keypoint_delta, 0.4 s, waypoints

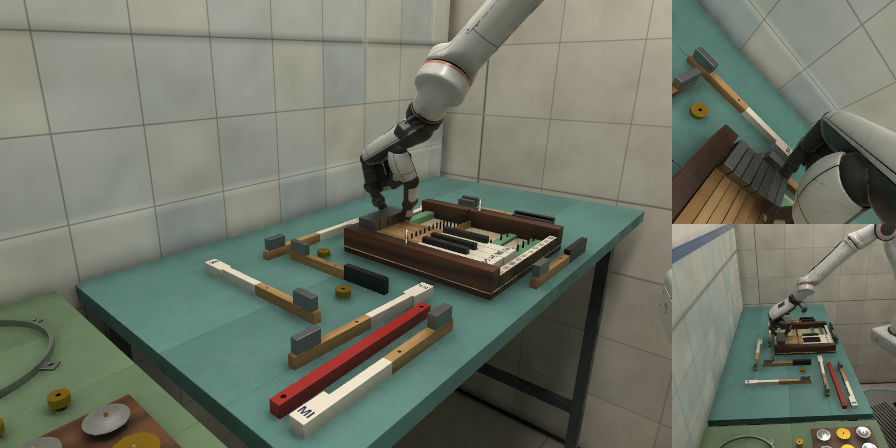R 115 277 934, 17 97 14, -71 2 70, 20, tips 21 36 177, 21 94 178, 9 62 93, -14 60 83, -31 58 75. Base. Camera 350, 0 31 95, 100 1 0

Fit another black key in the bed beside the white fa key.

R499500501506499495499500501t500498500i500503500m500500500r500500500l501499501
